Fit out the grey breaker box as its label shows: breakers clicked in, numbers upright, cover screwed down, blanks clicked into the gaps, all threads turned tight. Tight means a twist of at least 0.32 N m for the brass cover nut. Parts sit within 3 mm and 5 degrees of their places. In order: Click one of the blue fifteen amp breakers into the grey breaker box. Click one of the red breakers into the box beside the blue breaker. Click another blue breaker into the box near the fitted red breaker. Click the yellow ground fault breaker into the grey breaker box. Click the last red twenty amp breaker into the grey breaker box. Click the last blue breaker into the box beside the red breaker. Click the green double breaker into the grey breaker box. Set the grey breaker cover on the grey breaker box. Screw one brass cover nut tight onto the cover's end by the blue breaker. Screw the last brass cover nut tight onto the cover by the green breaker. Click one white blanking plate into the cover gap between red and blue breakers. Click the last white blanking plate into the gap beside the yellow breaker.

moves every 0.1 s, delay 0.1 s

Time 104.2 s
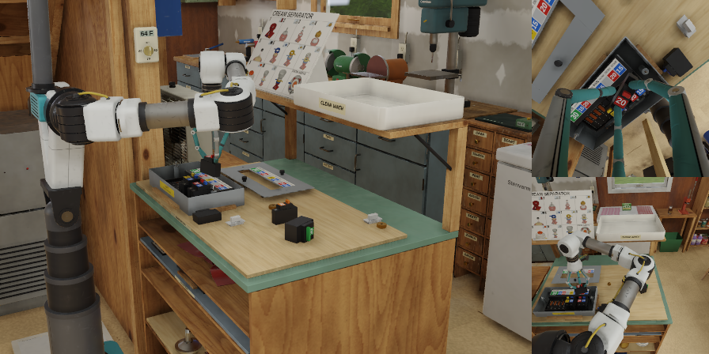C517 R458634731497600503433501425035t500484696i525509699m474509699e480578642

R451496547505432498500
R452496546505434498500
R454497544505437498500
R459500539504444498500
R466506532503454498500
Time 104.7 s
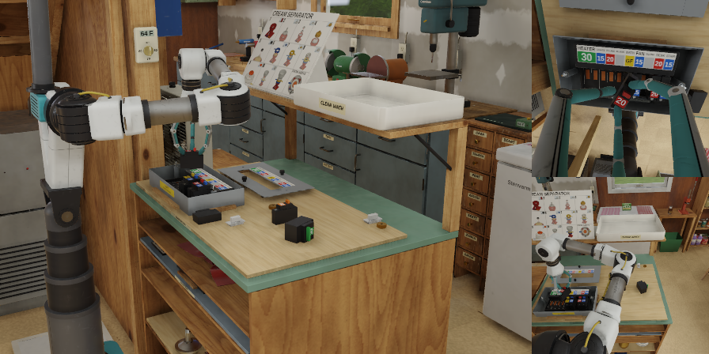C517 R438633750495600506522507403035t500484696i525509699m474509699e477579667

R477518521503469499500
R487530512502482499500
R494539505
R497541501
R498535500
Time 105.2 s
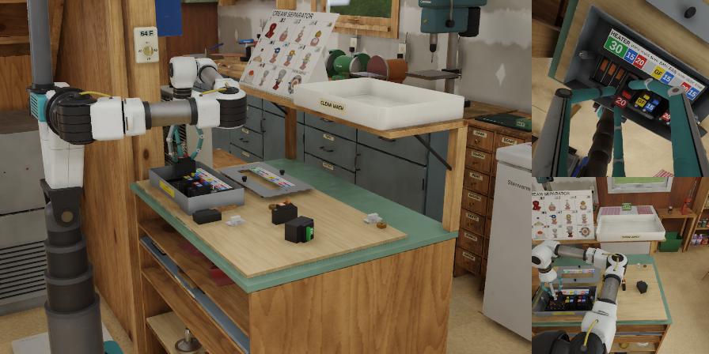C517 R433644755495600507548508413035t500484696i525509699m474509699e476585672

R498527500
R498519500
R498514501
R499512501
R499513500
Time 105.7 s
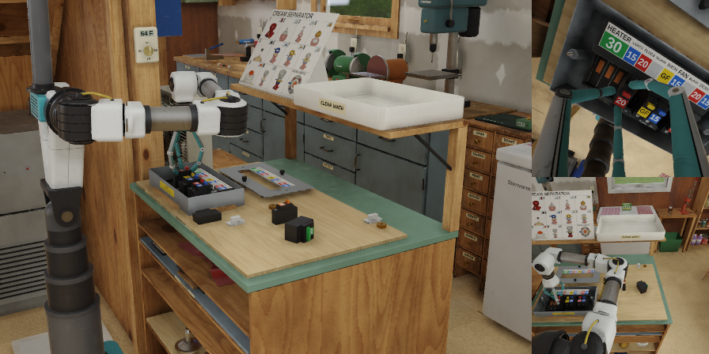C517 R433652755495600507548509413035t500484696i525509699m474509699e476590671

R499512500
R498510500
R498512501
R498513501
hold
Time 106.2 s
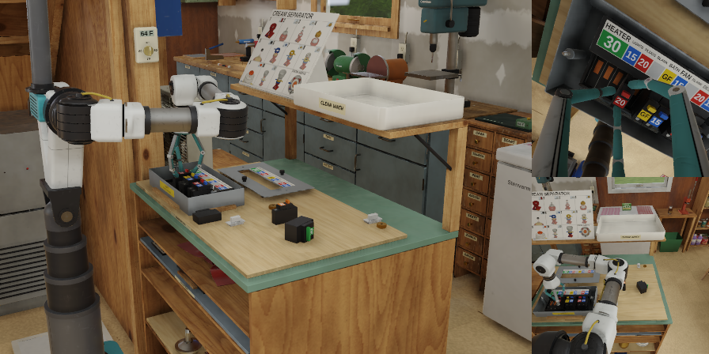C517 R433654755495600507548509413034t500484696i525508697m474508698e476591671

hold
hold
hold
hold
hold
hold
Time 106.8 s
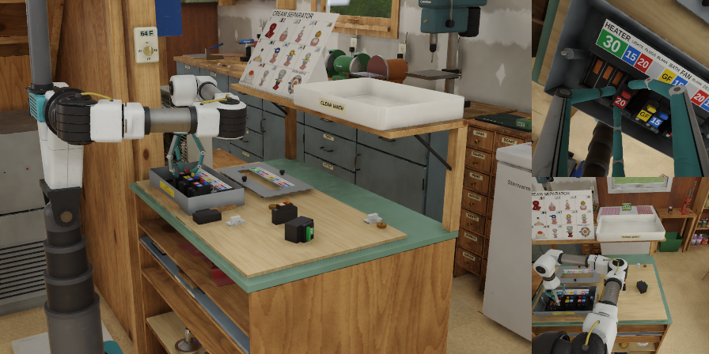C517 R433655755496600507548508413034t500484696i526508697m474508697e476591672

R498511502500500501500
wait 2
R498503501i486498499
R498496501t500497501i489500500m511499500
R498495501t500489502i497504501m503504501
R498495501t500483503i504508502m497508502
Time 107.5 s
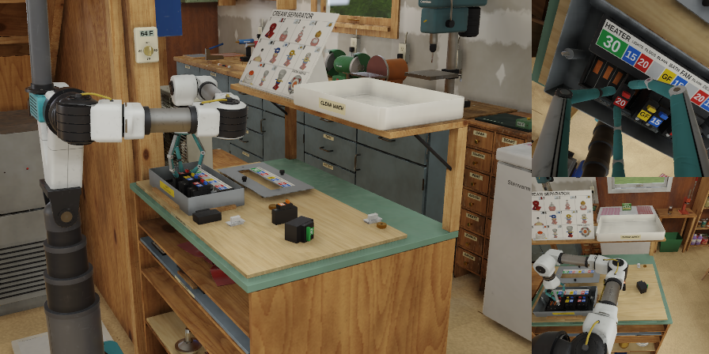C517 R433654755495600507548508413035t500483697i525508697m473509698e476591672

Rt500486502i505509501m496508501
Ri505508501m497507501
Ri503503500m498503500
Rt500499500i501500500m499500500
Rm500499500
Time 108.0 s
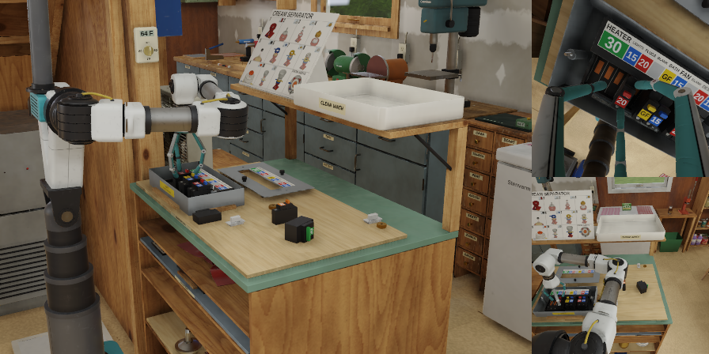C517 R433653755495600507548509413059t500465700i531518699m469518700e476590671

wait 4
R499500500
hold
hold
R499485499500502500500t500494500i504502500m495503500
R500471496499505500500t500489500i509505500m491506500
R503462488498516500500t500485500i513508500m487508500
R506464479496528500500t500484500i515508500m486508500
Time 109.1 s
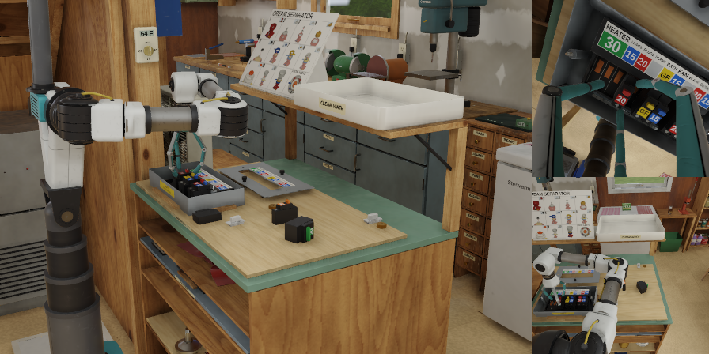C517 R433650755494600507546509412070t500458700i535520699m464521700e476589671

R510475467495542500500t500488500i511506500m489506500
R513486459494553500500
R515494453493559499500
R516497452493563498500e506490461
R516499451493564497500
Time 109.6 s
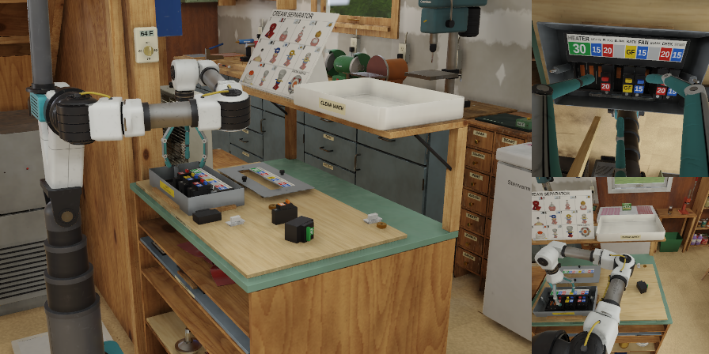C517 R437641743497600503496503400104t500441700i551529699m450529700e478583662

R516499451494565496500
R515499450495565496500
R516499450495564495500
R516499450496564494500
R516499451496564493500
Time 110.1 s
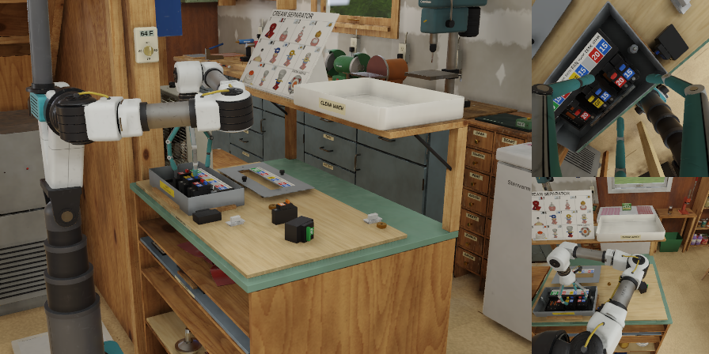C517 R446641721502600496418499443104t500441700i551529699m450529700e480579643

R516499451496565492500
R516499451497565491500e495494454
R516499451497564490500e493492455
R516499451498564489500e490483451
R515500452499562489500e487481453
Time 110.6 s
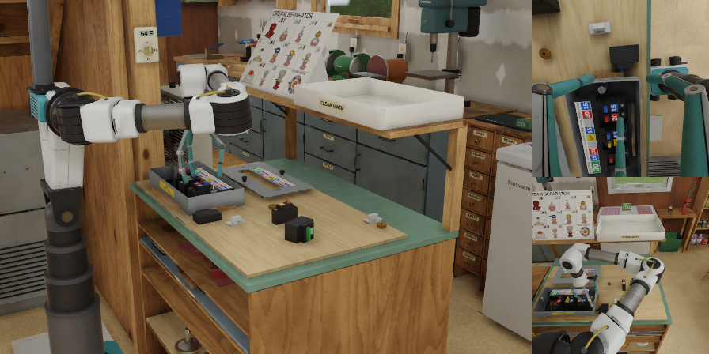C517 R453641702506599489403509524104t500441700i551529699m450529700e479576626

R514502454499559489500
R512512460500551490500
R510523468500541491500
R506530479500528494500
R503530489500516496500
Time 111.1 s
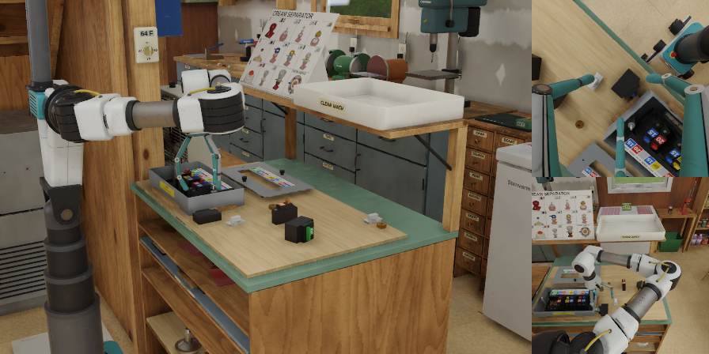C517 R459644687509598483440519578104t500441700i551529699m450529700e476574614

R499522496
R499512499
hold
hold
hold
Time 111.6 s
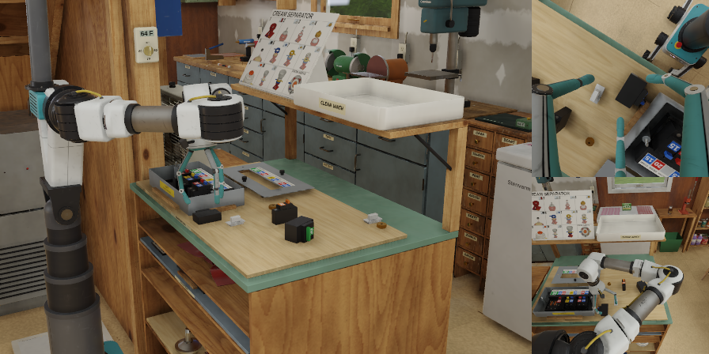C517 R460652684510598482452521585104t500441700i551529699m450529700e475578611

hold
R498499501
R498501500
R499511499
R500521496
R500529496
R500531496t500502500i499500500m501499500
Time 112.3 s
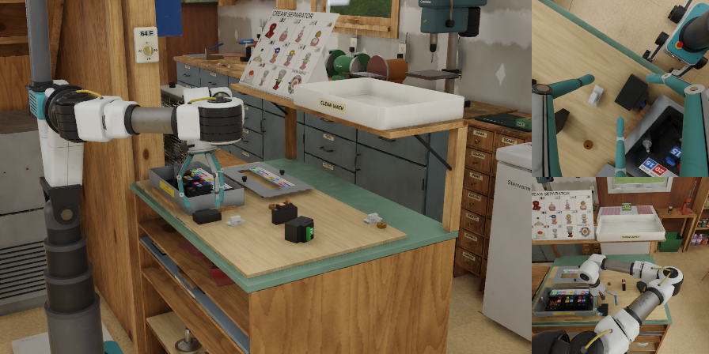C517 R460656683510598482452521585104t500441700i551529699m450529700e475579611

R499525498t500504500i494497500m505497500
R499518500t500501500i498499500m501499500
R499510501t500505500i495497500m504497500
Rt500510500i492495500m508495500
R498501502t500512500i491495500m510495500
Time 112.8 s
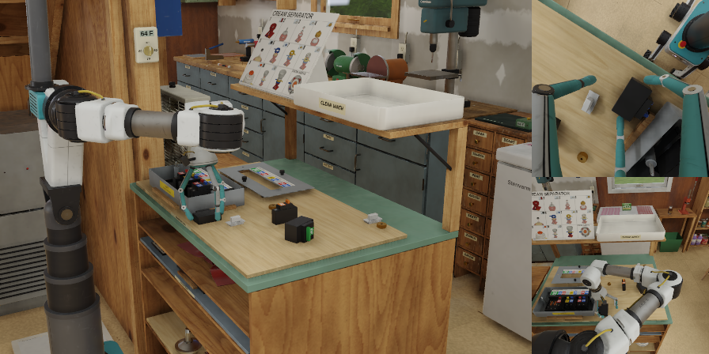C517 R460665682510598482452521585089t500449700i544525699m456525700e475584610

R497500502t500504499m506497499
R497500503t500505499i489494499m511494499
Rt500509498i482491497m518491497
Rt500509499i482491497
Rt500497501i496502500m504502500
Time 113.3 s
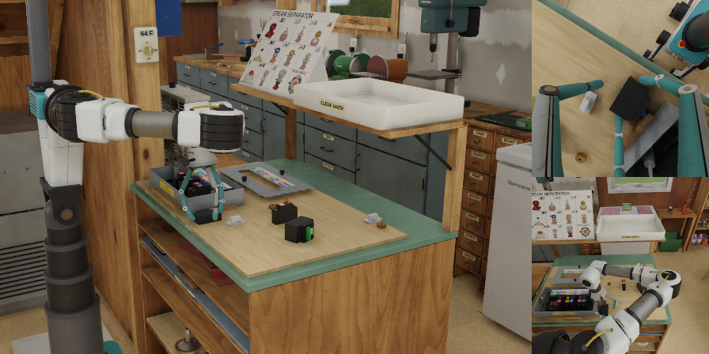C517 R460665683510598482452521585072t500463698i541518699m458519699e475584611

Rm505504500
Ri495505500m506504500
Ri493504500m507502500
Rm508501500
Ri492502500m509501500
Ri491501500
R498497501i490501500m510500499
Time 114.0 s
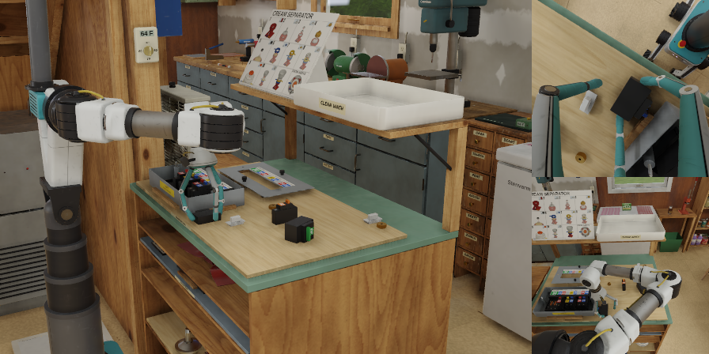C517 R460665683510598482452520585080t500457699i542523700m458523700e475584611

R498489501i489501500m511500499
R499477502i489500499m512499499
R506462503500503500500i488499499m512499499
R515453504500507500500i487498499m513498499e498480495
R532458508500515500500i486498498e499482498
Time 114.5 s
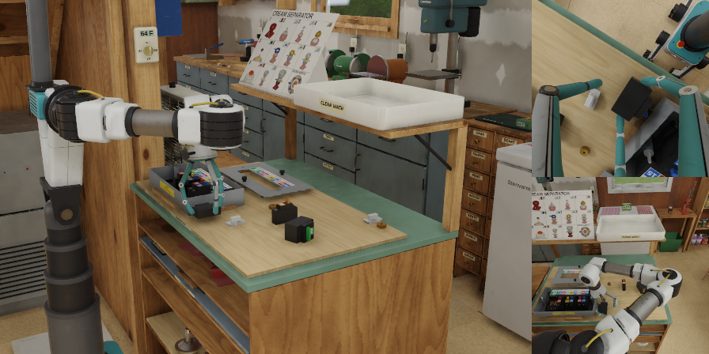C517 R461658683510598482453520586080t500457699i542524700m459524700e475582611

R547469511500522500500i485497498m514498498e500485501
R560482514500527500500m515497498
R566491515500530500500i484497498m516497498
R564502514500529500500i483496498
R557510512500526499500m517496498
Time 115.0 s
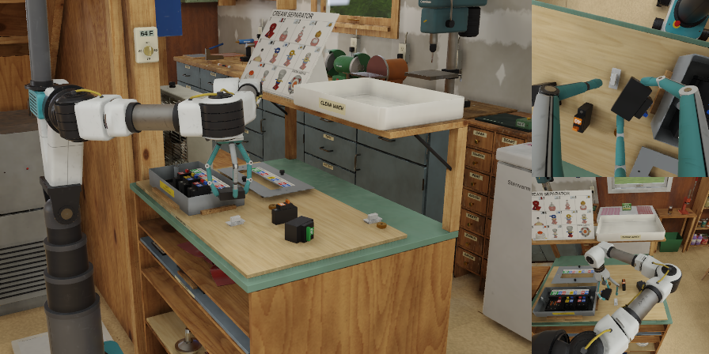C517 R482649689502598480484520597080t500457699i541524700m459524700e476577615

R540523509499518499500i482496497
R524533505500511499500i482495497m518496497
R510536503500505499500i481495497m519496497
R504532501m520496497
R500524500i480496497m520496497
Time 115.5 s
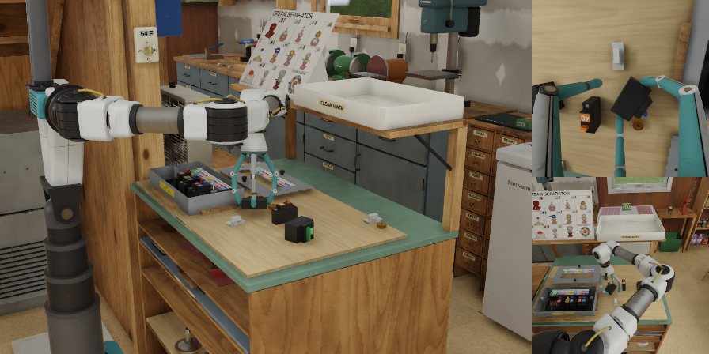C517 R493660691499598479501521598079t500457699i541522700m459523700e477582619

R499517500i479496497m521495497
R498510500m522495497
R498505500i478495497
Ri477495497m523495497
Rm524495496
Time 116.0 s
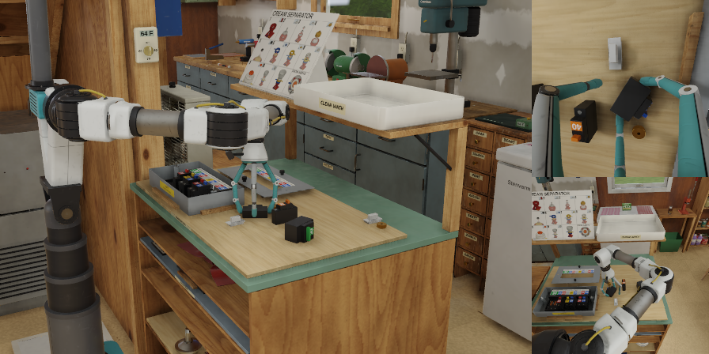C517 R493665691499598479501521598079t500457699i541522700m459522700e477584619

Ri476495496
Rm525495496
Rt500496500i478498497m522498497
Rt500490500i484502498m516501498
Rt500488500i488504499m512504499
R499499501i489505499m511504499
Ri491504499m510504499
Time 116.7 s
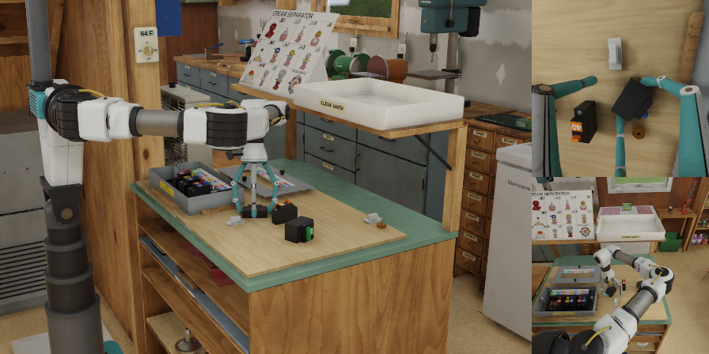C517 R493665691499598479501521598089t500444699i542525699m458525699e477584619

Ri492504499m508504499
Ri493504500m507504500
Ri494504500m505504500
Ri496504500m504504500
Ri497503500m503503500
Ri498503500m501503500
Ri499502500m500503500
Ri500502500m499502500
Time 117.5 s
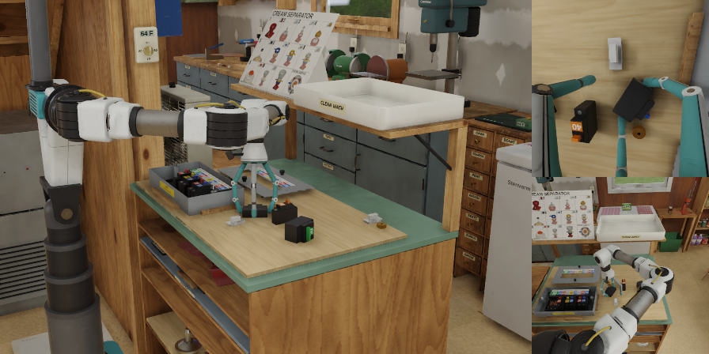C517 R493665691499598479501521598093t500444699i543529699m458529699e477584619

R499496501t500503500i499498500m501497500
R499483500t500509500i501497500m499496500
R499467501500499500500t500512500i501497500m498497500
R498451501500494501500t500512500i501498500e499478496
R498444503501486503500t500505500i500499500m500499500
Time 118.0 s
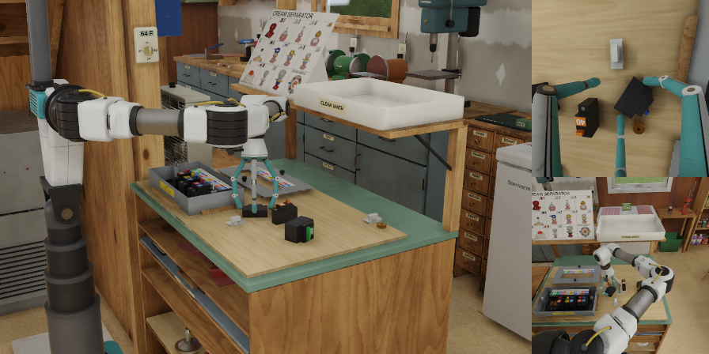C517 R493658691500598480500520598086t500457699i545527699m455526699e477581619

R498453505502472505500t500510498i483490498m517490498
R499467508503459508500t500502500i498498500m502499500
R499483510503447510500t500503501i498498501m502499501
R499492512504440510500i498499501m502499501
R499497513504436510500i496498500m504497500
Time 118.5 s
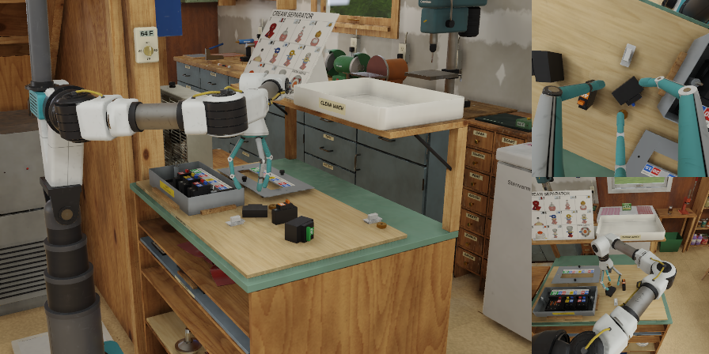C517 R493646694500598482457516589072t500463700i539522700m461523700e477576619

R499498513505434510500i495497500m504497500
R499498513505433509500t500507499i492495499m508495499e500500500
R499498513505433508500t500521494i474485493m526485493
R499499512504432507500t500501500i497498500m503498500
R498499513504432507500t500490502i508505502m492505502
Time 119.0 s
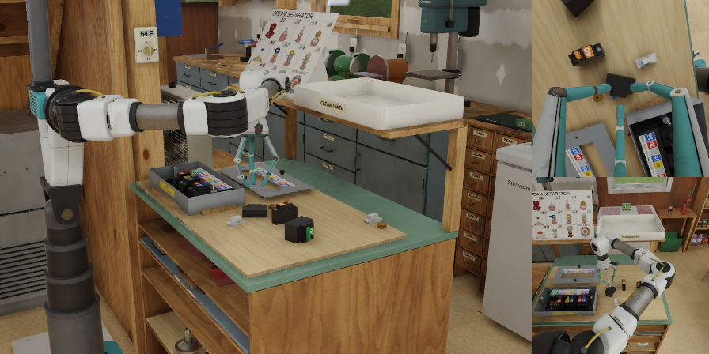C517 R493646699500599488403503524029t500478696i518510696m482510696e477577620

R499499512504432506500
R499499513505432506500
R499498513505433505500i502501500
R499498513505433504500
R499499512505434503500e500503499
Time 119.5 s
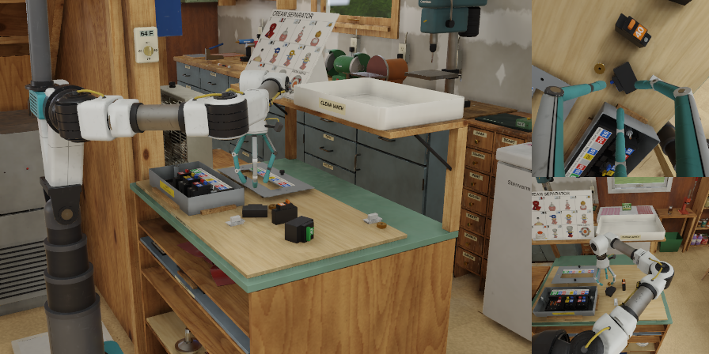C517 R493646704500600494420496440059t500464700i531518699m469518699e478578621

R499500512504436502500e500502499
R499503510504442501500e500501500
R499507509504451500500e500504500
R498516506503465500500e500509499
R498522504502478500500
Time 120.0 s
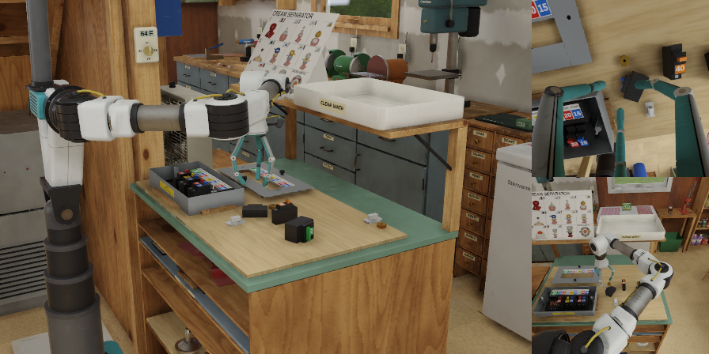C517 R493647708500600499485499401060t500464700i531518699m469518699e478579622

R498520502
hold
hold
hold
R499499500
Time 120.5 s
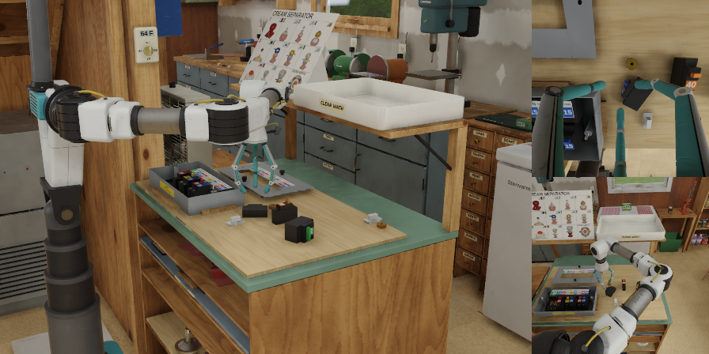C517 R493653709500600500499500400060t500464700i531518699m469518699e478582621

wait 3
R499498501
hold
hold
R499510504
R499522507
R499531506
R499531504t500502500i498499500m501499500
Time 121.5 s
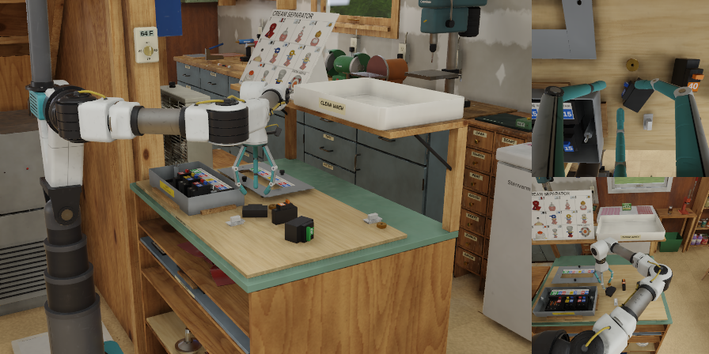C517 R493657710500600500499500400060t500464700i531518699m469518699e478584623

R498525499t500505499i495497499m505497499
R498517495t500502500i499499500m501499500
R498510492t500503500i497498500m503498500
R499504492i499499501m501499501
R499501493t500505500i496498500m504498500
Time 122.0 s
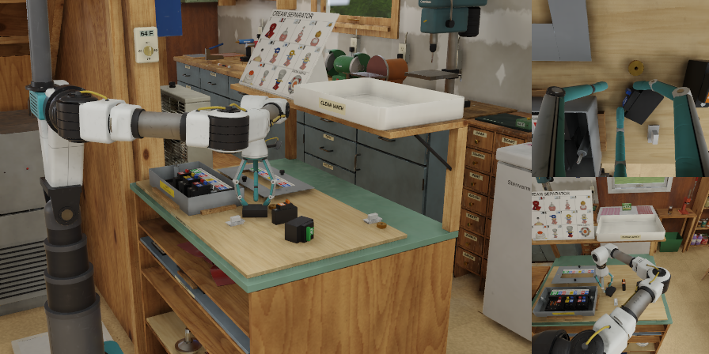C517 R493665709500600500499500400051t500468699i528516699m472516699e478587621

R499499496500501500500t500505500i496498500m500501500
Rt500505500i499501500
R498499499t500501499i497499499m504499499
R498499499t500502499i495498499m508497499
R498498499i494497499
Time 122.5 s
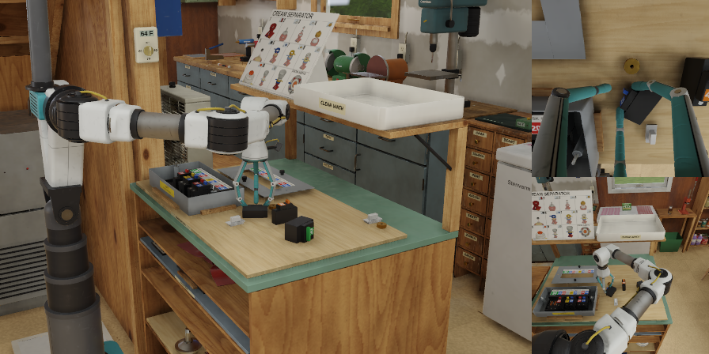C517 R493665708500600500498500400046t500475699i526515699m471515699e478587620

R499492500t500502500m507497499
R499485500
R499478501
R498475499501500499500
R498478494507500499500
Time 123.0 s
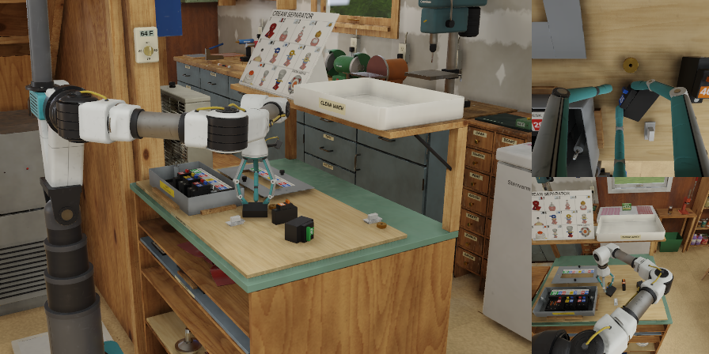C517 R493662707500600500498500400043t500476698i526513699m473513699e478585620

R498484487514500499500
R498490480520500499500
R498493477521500499500
R498496478510500500500
R498499482496500500500
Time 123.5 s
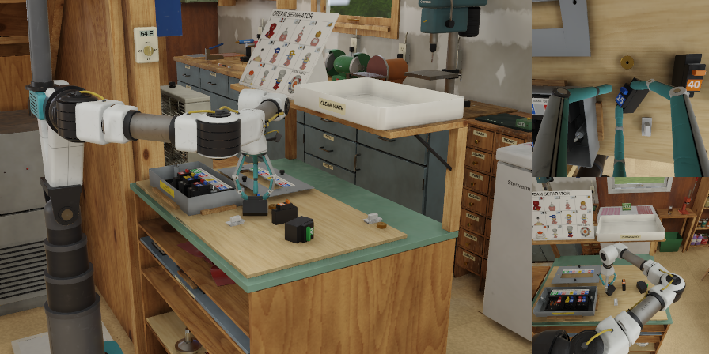C517 R493656703501598520498520402042t500477698i526512699m473512699e471587601

R498502485484499501500m506500499
R498505487478500501500
R498505490482500501500
hold
hold
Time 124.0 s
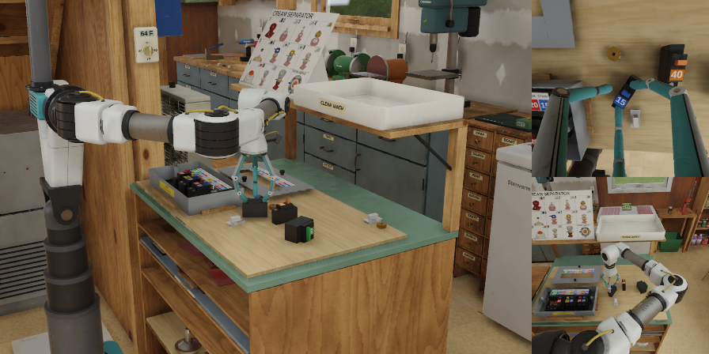C517 R493657696500600503498503400042t500477698i527511699m474512699e474585608

hold
hold
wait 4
R499500500
R498498499t500504499i489497498m511496498
R498490499t500507498i485495497m515494497
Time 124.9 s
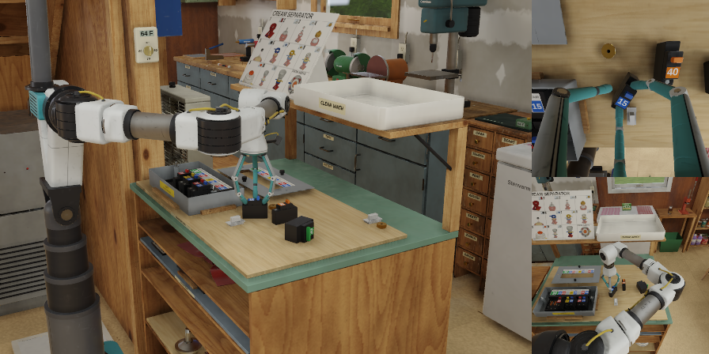C517 R493657695500600500498500400042t500477698i527512699m474513699e474585608

R498481499i485495496e499490498
R499467500
R499457501
R498455501i485497497
R498458501m515497496
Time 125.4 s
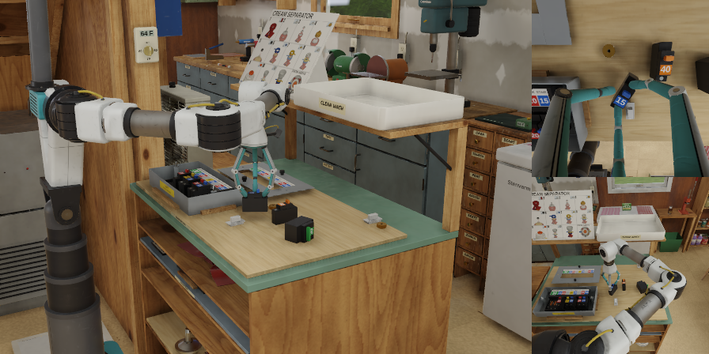C517 R493650695500600500498500400035t500483697i526509699m474510699e474581608

R498470501
hold
hold
hold
hold
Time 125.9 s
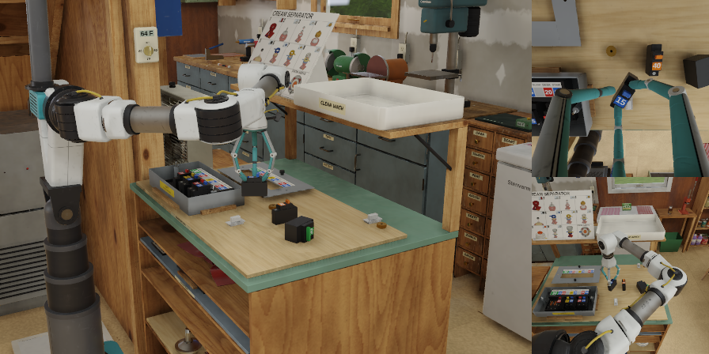C517 R493639695500600500498500400035t500483697i526509699m474510699e474577609

hold
R494488505500499500500
R488480512500497500500
R474478527500494500500
R461484542501491500500
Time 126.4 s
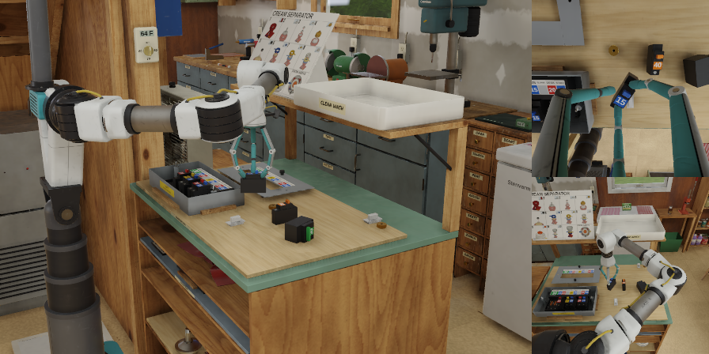C517 R492636697500600500500500400035t500483697i526509699m474510699e474577610

R449492554501488501500
R442496562502486501500e513496551
R438497566502486501500e511495557
R436497567502485501500e509494563
R436496568502485501500
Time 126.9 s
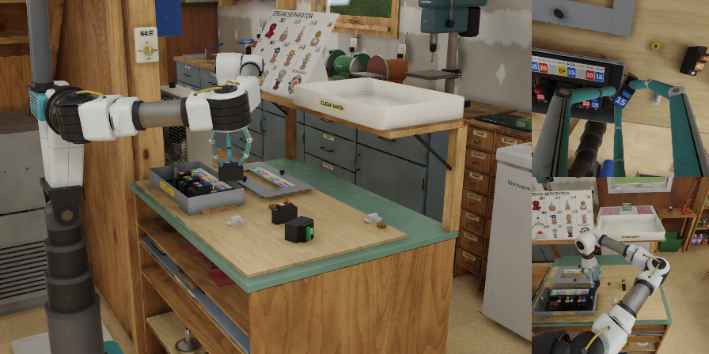C517 R472634717499600502516502401035t500483697i526509699m474510699e479574626

R435498567502485501500
R436498568503485502500
R437497567503486502500
R438497566503486501500
R440497562503486501500
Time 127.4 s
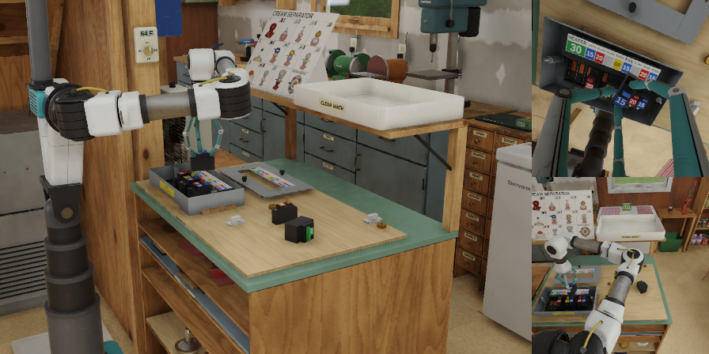C517 R445633745496600504536505407035t500483697i526509699m474510699e478573660

R447501555503488500500
R457506544502490501500
R472518528
R484531514501496500500
R494539504
